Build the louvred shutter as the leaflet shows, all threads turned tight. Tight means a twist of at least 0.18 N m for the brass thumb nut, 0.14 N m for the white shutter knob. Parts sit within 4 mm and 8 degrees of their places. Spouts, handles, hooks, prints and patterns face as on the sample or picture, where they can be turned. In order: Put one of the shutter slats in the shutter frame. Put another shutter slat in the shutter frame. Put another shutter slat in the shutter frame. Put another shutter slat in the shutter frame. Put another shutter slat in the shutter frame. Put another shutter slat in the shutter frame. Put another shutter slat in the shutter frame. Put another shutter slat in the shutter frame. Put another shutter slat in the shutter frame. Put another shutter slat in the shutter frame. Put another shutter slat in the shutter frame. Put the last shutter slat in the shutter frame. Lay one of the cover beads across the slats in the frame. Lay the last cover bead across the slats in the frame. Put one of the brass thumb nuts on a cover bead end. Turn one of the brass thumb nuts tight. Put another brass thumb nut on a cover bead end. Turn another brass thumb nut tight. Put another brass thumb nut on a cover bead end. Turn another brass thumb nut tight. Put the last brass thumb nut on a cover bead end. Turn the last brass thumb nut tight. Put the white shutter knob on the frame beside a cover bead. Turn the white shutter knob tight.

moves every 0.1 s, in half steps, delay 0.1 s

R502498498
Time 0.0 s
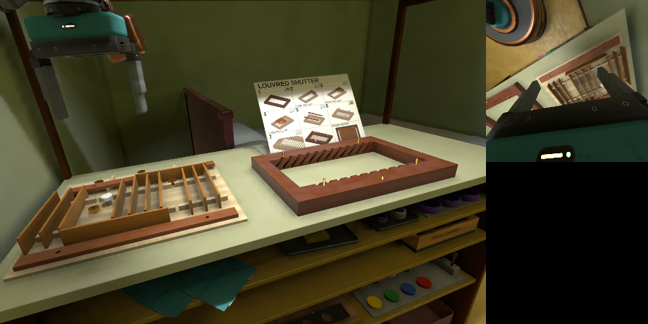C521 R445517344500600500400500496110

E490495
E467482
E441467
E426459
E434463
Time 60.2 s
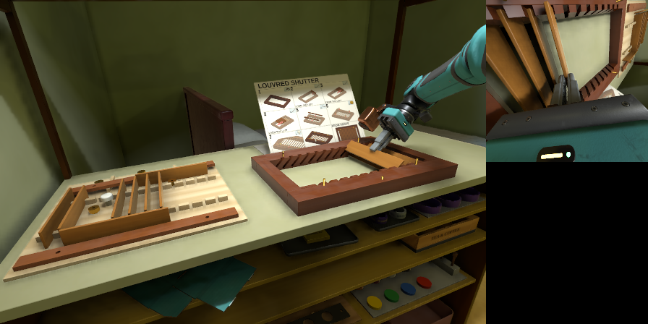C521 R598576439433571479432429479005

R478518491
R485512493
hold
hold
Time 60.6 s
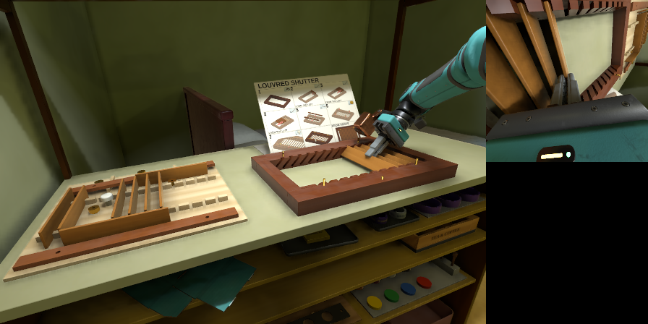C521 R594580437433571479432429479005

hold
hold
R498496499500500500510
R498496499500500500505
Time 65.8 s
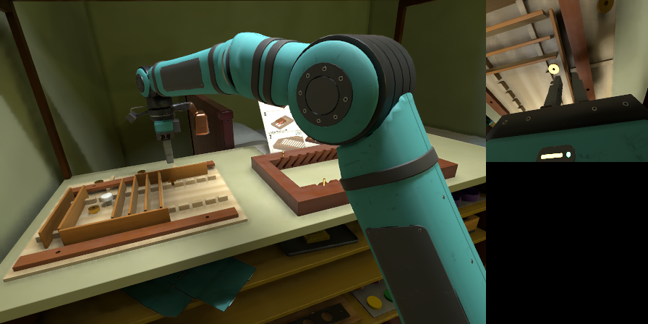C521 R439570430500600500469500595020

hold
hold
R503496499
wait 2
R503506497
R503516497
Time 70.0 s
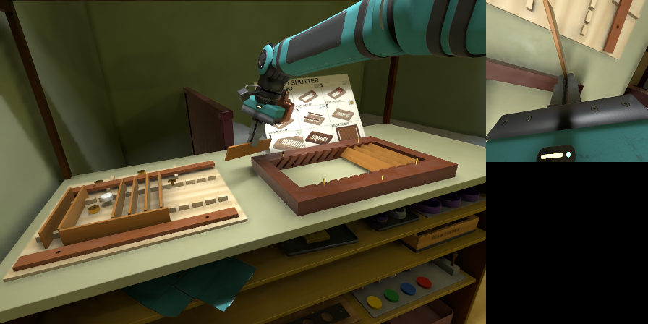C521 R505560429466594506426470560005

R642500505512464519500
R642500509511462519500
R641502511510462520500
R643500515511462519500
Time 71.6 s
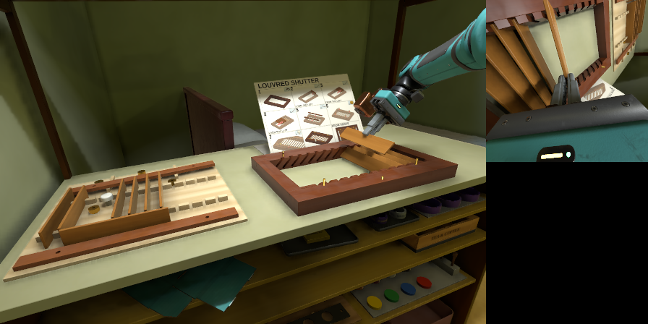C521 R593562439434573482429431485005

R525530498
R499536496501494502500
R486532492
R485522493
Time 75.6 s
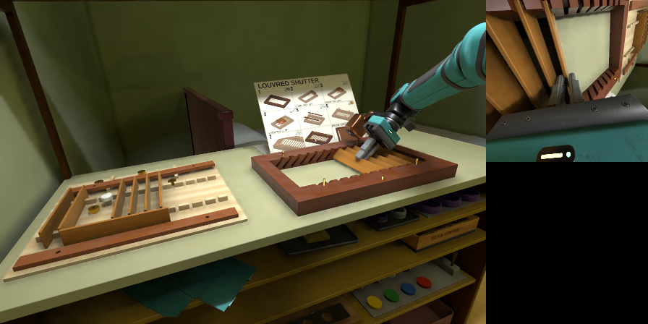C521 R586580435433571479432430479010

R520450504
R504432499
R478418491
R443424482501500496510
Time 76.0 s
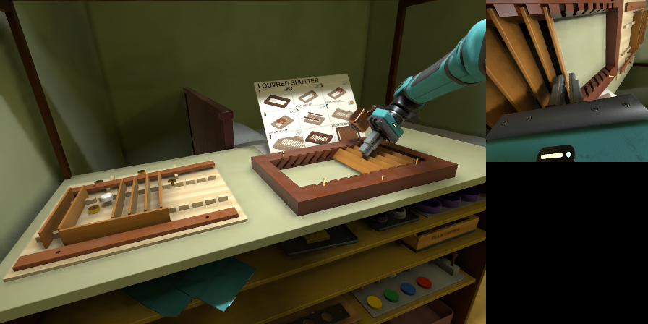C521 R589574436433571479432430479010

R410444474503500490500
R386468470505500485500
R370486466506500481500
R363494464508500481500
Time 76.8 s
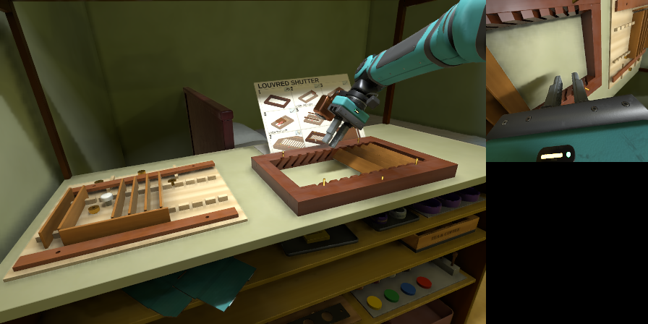C521 R556564428444581482423442476020

R360496464507500479500
R361496462508500482500
R361496463508498482500
R361496462508498482500
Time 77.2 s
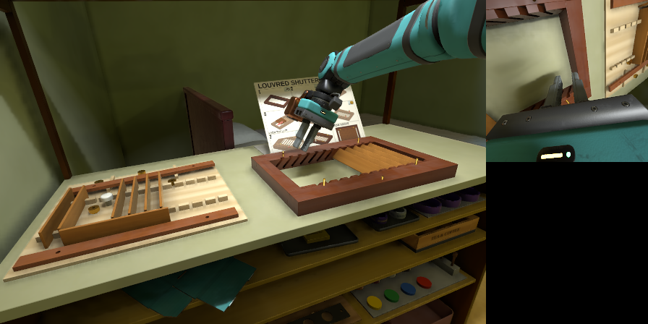C521 R533564422455588485416452474020

R360496464506500481500
R361496463506500481500
R361496463506500481500
R360496463508500482500
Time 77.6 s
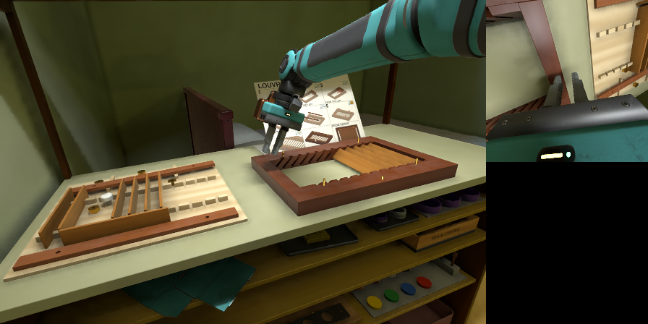C521 R511564417465593488412463472020

R361496463508500482500
R361496463508500482500
R363496464506500481500
R363496464506500481500
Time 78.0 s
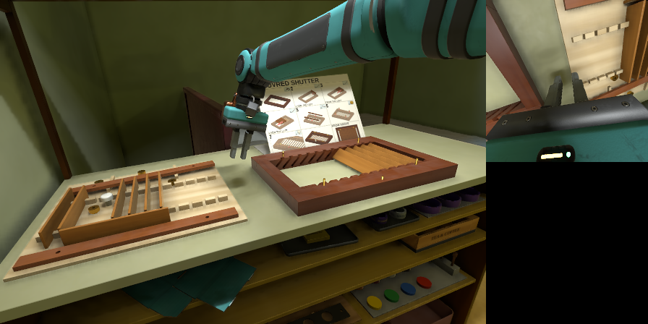C521 R489563411475597492408474470020

R363494463506500481500
R362496464506500481500
R363494464506500481500
R366498465506500481500
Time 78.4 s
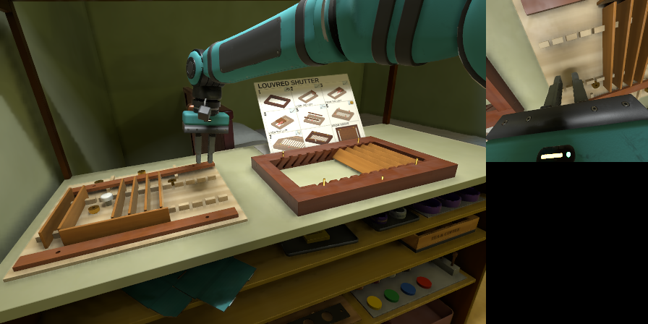C521 R466563406486599496406486469020

R373500465506500483500
R392510469505498485500
R417524477504498489500
R448532485502500492500
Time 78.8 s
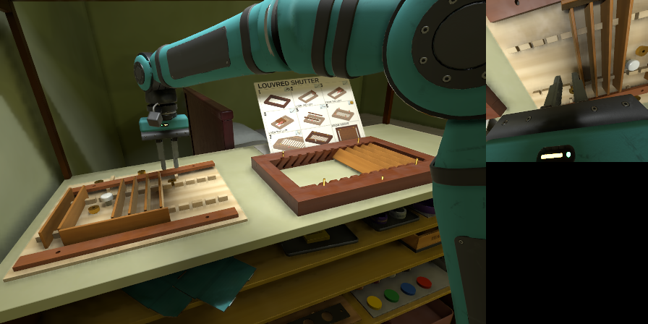C521 R446563401497600499405497469020

R475532492
R491524495
hold
hold
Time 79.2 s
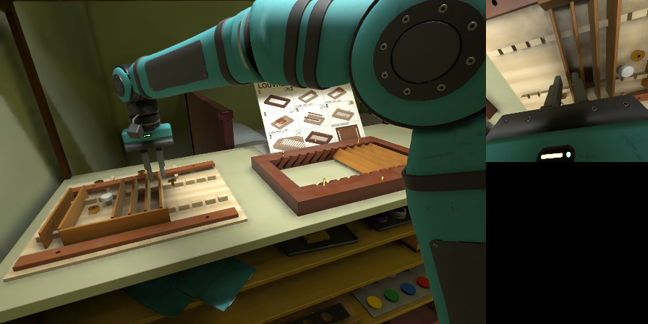C521 R439569399500600500405500469020

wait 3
R503496499
R507496498
hold
hold
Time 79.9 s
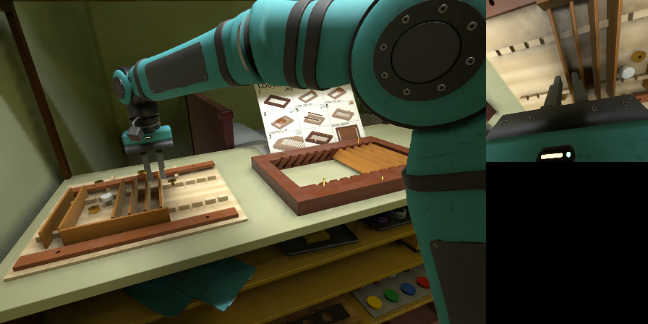C521 R439570399500600500405500469020

hold
hold
R503506499
R503518499
R503530499
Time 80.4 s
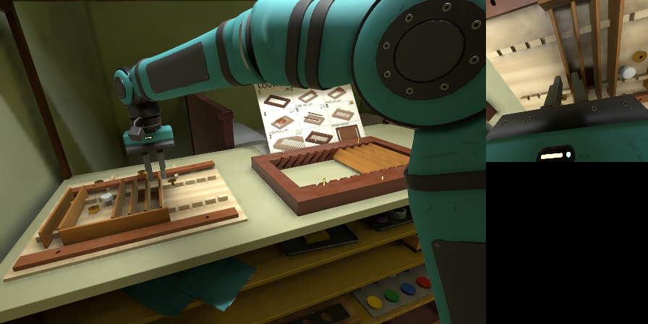C521 R439570399500600500405500469020

R503536499
R503534499
R503526499
R503516499
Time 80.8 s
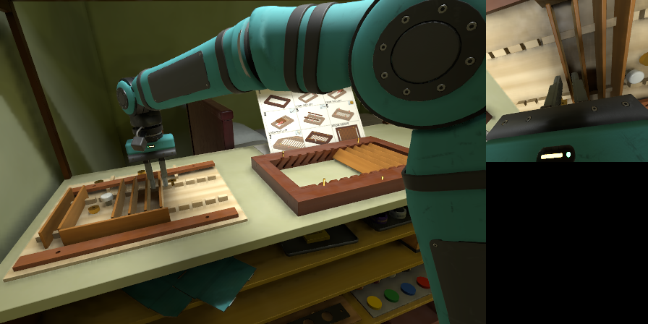C521 R439576399500600500405500469020

hold
R503500499
hold
R503496499500500500480
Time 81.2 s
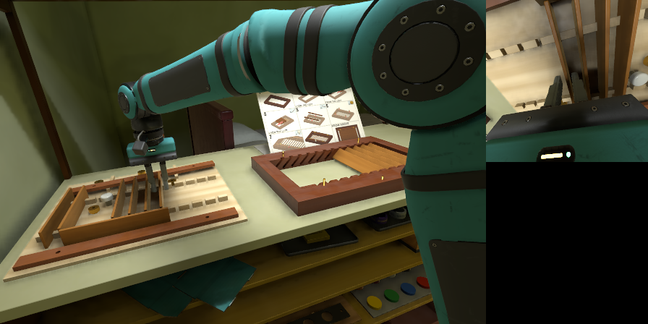C521 R439578399500600500405500469020

hold
hold
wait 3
R501490498
R501476498
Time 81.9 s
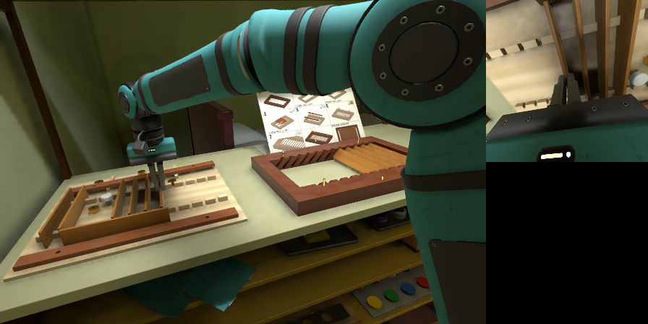C521 R439578399500600500405500469005

R501452498
R503426499
R509410499
R516410501499500502500
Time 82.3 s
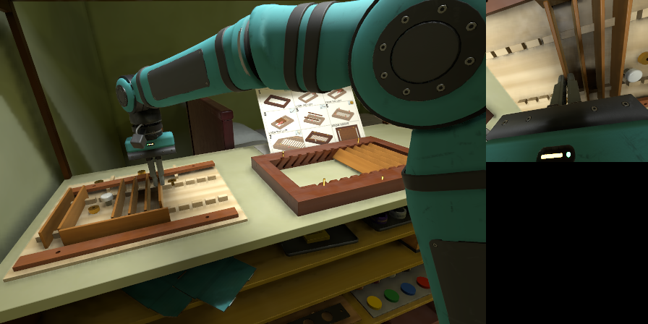C521 R439572399500600500405500469005

R542426507498500506500
R575450516496500511500
R608470525495500515500
R629486530496500520500
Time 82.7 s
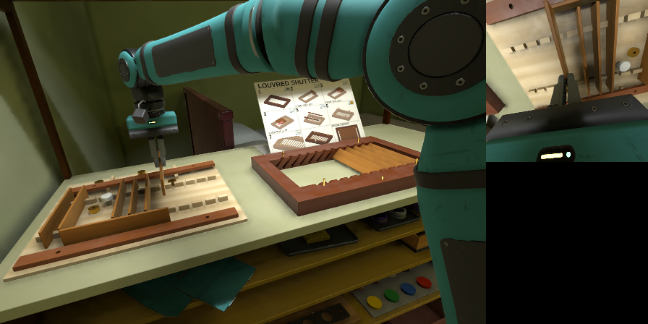C521 R444560400498600499405498469005

R639496533496500520500
R642502534496500520500
R645502533494500519500
R645502533494500519500
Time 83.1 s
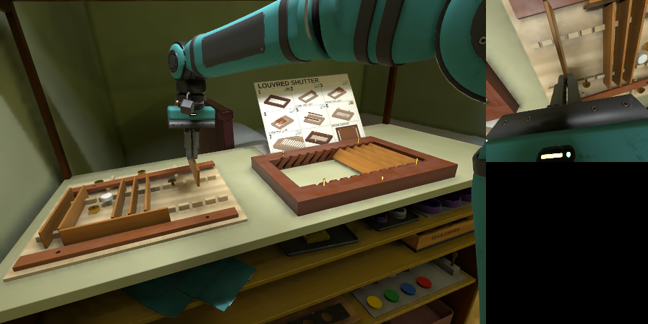C521 R465559405487599496406486469005

R645502533494500519500
R644502535494500519500
R644502535494502519500
R645502533494502519500
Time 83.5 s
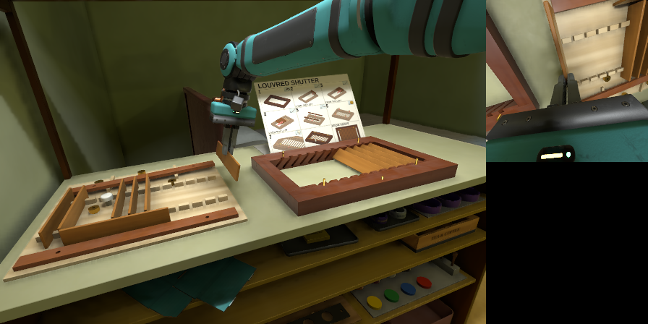C521 R487560411476597492408475470005

R643500532496500520500
R643502531494500519500
R643500533494500519500
R644502534494500519500
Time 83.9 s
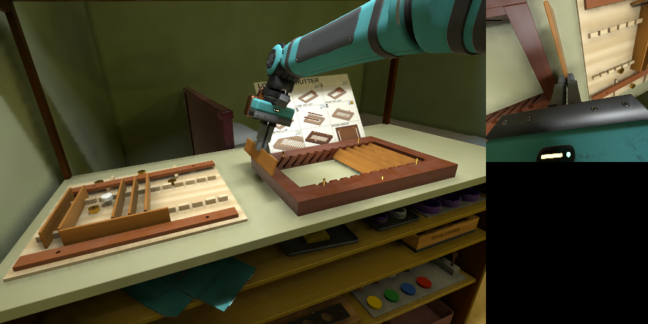C521 R510561417466593489411464471005

R645502534494500519500
R645502534494500519500
R645500532494500519500
R643500534494500519500
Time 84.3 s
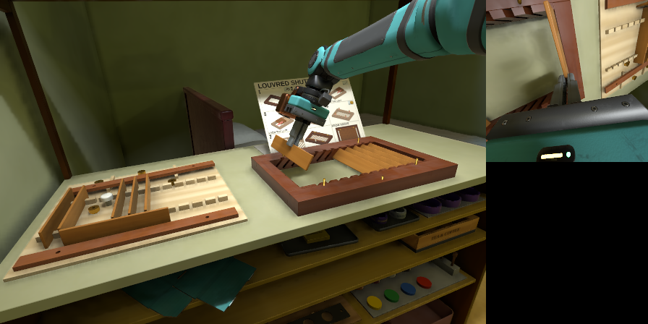C521 R533561422455588486416453473005

R643502533494500519500
R643502534494500519500
R643502533494500519500
R645500534494500519500
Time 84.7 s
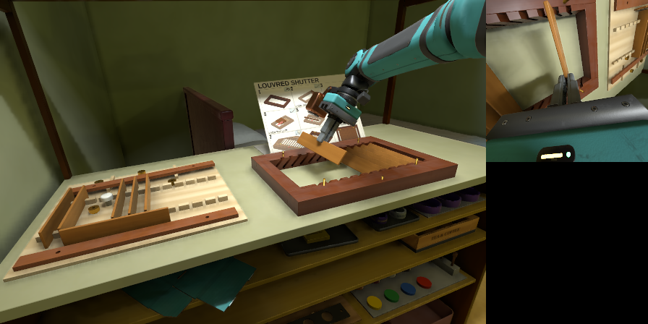C521 R556562428446582483422443475005

R639500532494500517500
R631502530493500517500
R613504526493500515500
R592510521494500513500
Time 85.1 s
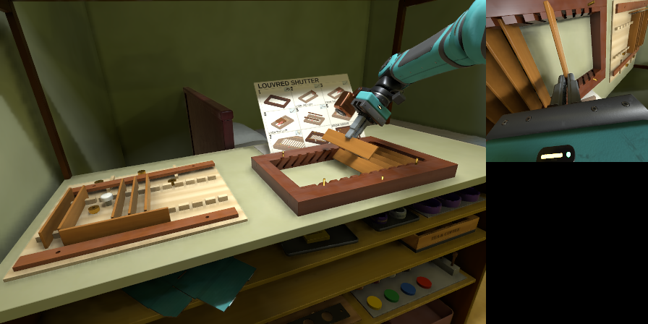C521 R578562434438576481428435477005

R561520513497500510500
R526530504498500506500
R501536498
R487532494
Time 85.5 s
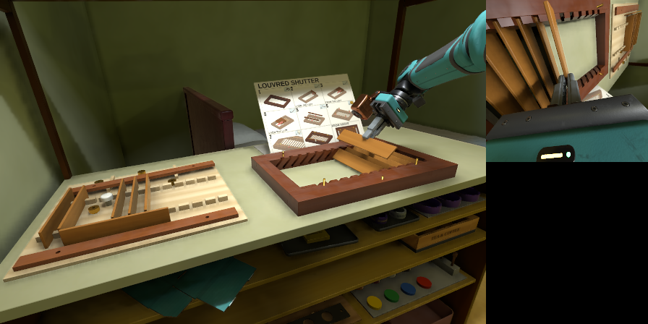C521 R590565437433571479432430479005

R487522494
R491512495
hold
hold
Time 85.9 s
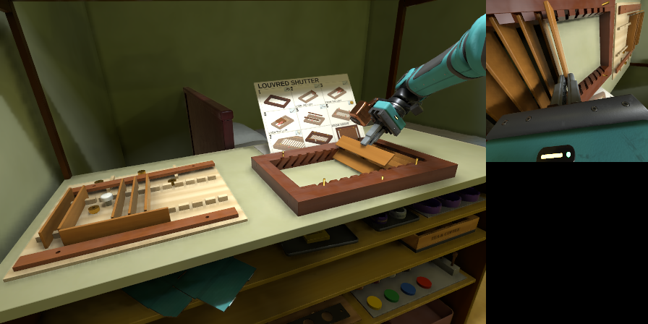C521 R589570436433571479432429479005

hold
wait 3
R495498496
hold
hold
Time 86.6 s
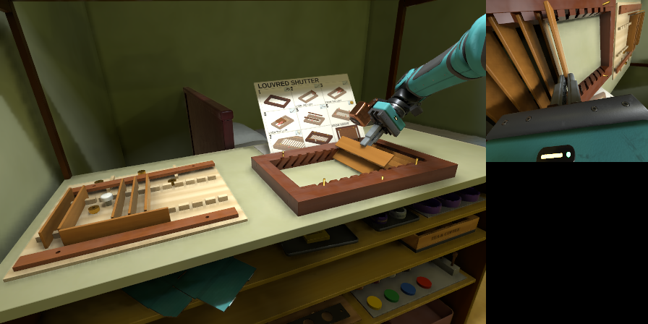C521 R589570436433571479432430479005

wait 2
R494500498
R489504496
R485508495
R483512493
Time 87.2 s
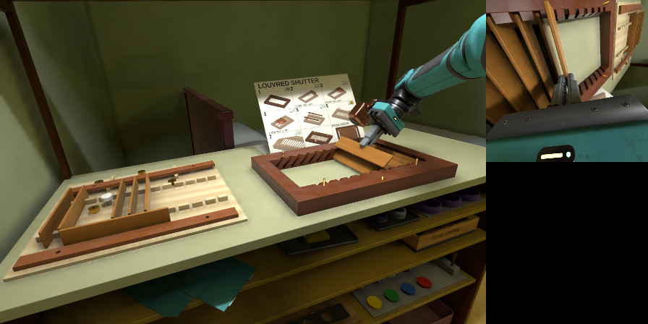C521 R588570436433571479432430479005

R482516492
R480518492
R476522490
R472524489
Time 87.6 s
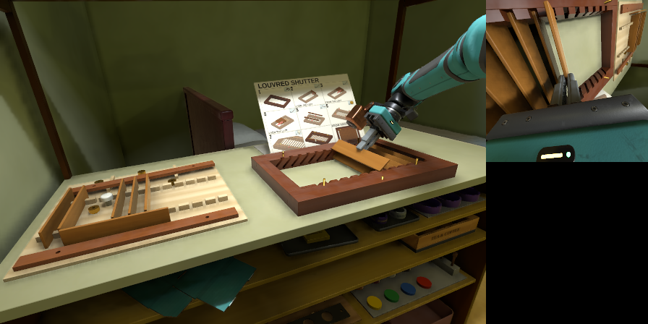C521 R585573435433571479432430479005

R472526489
R471526491
R473524492
R477520493
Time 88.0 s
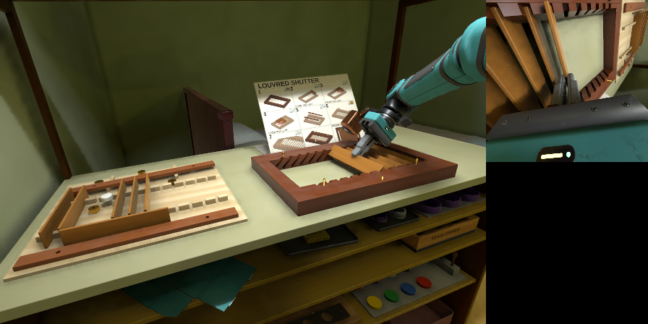C521 R581577434433571479432430479005

hold
R493504496
hold
hold
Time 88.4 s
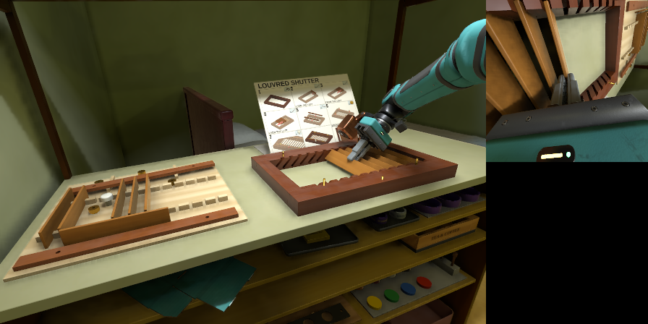C521 R578580433433571479432430479005

hold
R499498497500500500510
R499498497500500500505
hold
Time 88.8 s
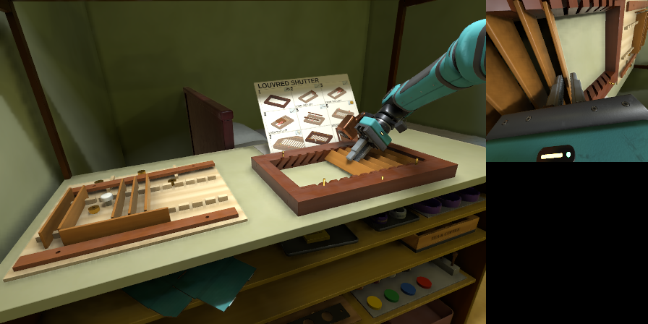C521 R578580433433571479432430479014

hold
R504492499
R512482502
R518468503
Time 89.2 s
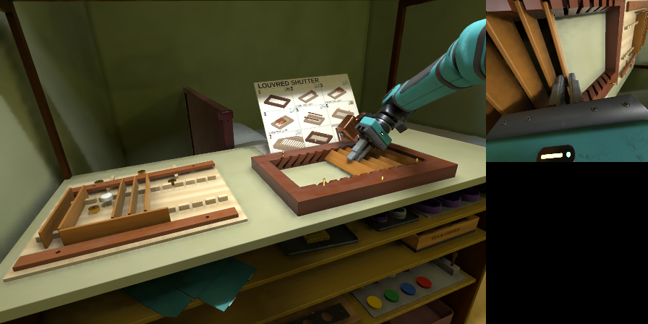C521 R579580433433571479432430479010

R520450504
R504434501
R477418493503500499500
R443424482502500494510
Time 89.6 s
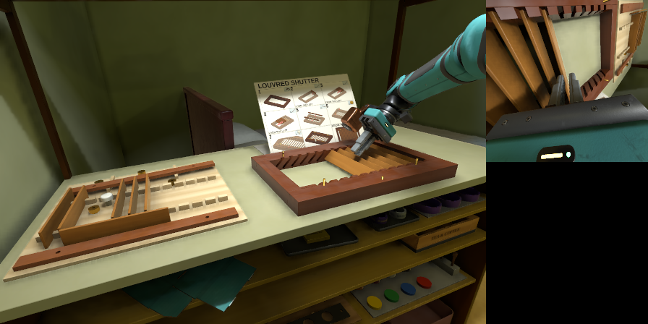C521 R581572434433571479432429479010

R410442474504500489500
R384468468505500485500
R368486467505500483500
R361494463508500482500
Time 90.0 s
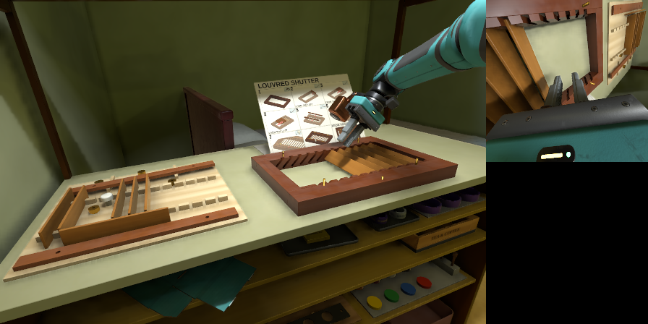C521 R567564430437575480428434477020

R358496464508500482500
R359498462508500482500
R360498464506500481500
R360498464507500479500
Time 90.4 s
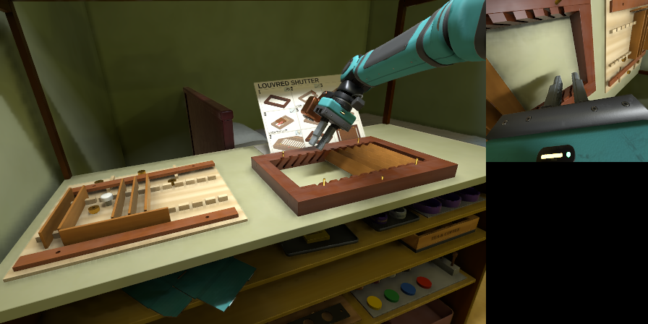C521 R545564425446582483422443475020

R360498464507500479500
R359496462509500480500
R361496462508500482500
R361496462508500482500
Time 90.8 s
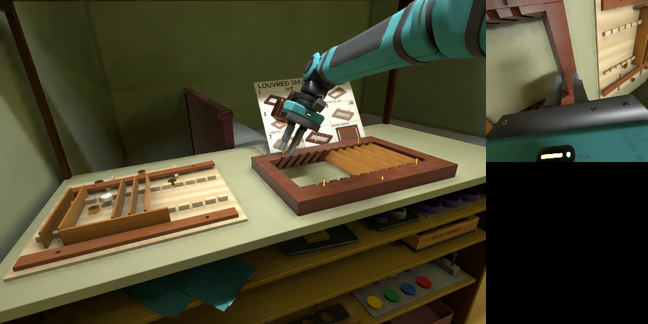C521 R523564419456589486416454473020

R360496464506500481500
R360496464506500481500
R360496464506500481500
R360496464508500482500
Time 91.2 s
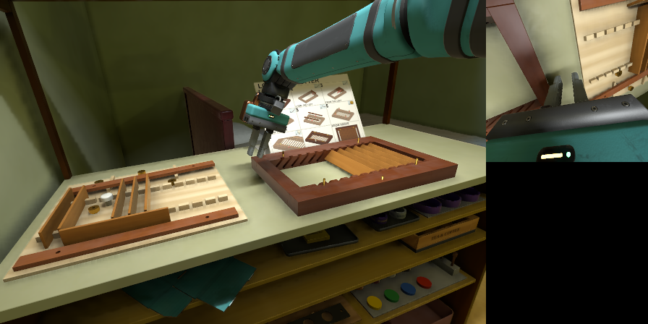C521 R500564414466593489411464471020

R360496464508500482500
R360496464508498482500
R362494464506498481500
R363494462506500481500
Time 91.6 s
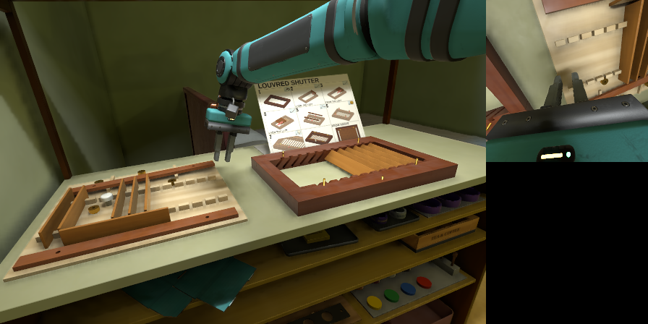C521 R478563408477597493408476470020

R363496463506500481500
R363494463506500481500
R363496463506500481500
R366498465506500481500
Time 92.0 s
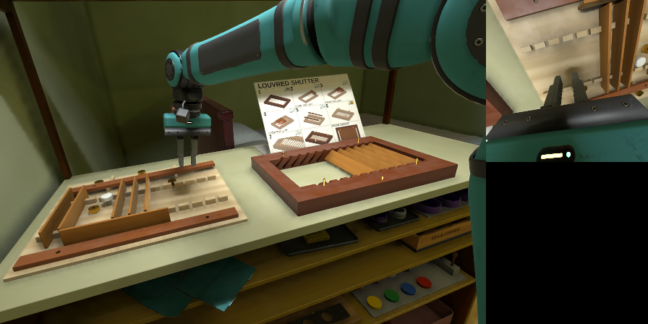C521 R456563402488599496406487469020

R374500467506500483500
R392510471505500485500
R417524477504500489500
R447532483
